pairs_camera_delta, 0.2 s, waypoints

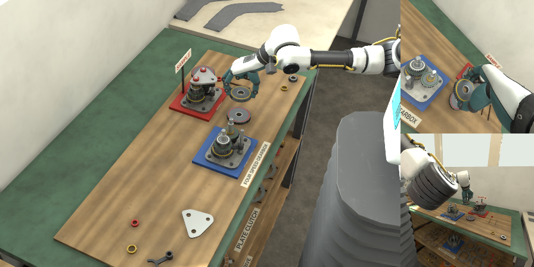R 125 -127 1427, -2 71 71, -96 -20 18, 58, tips 15 11 125, 24 84 125, 6 84 125, -10 43 56, -22 42 51. Camera 1074, 1 -71 -70

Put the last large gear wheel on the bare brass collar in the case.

position x=-21 y=+35 z=-46 rotation rx=-0.2 ry=-4.4 rz=-4.4 grip=-15 thumb thumb_x=+1 thumb_y=+18 thumb_z=-2 index index_x=-1 index_y=-8 index_z=+0 middle middle_x=+0 middle_y=-9 middle_z=-2 ring ring_x=+0 ring_y=+0 ring_z=+0 little little_x=+1 little_y=+0 little_z=+0
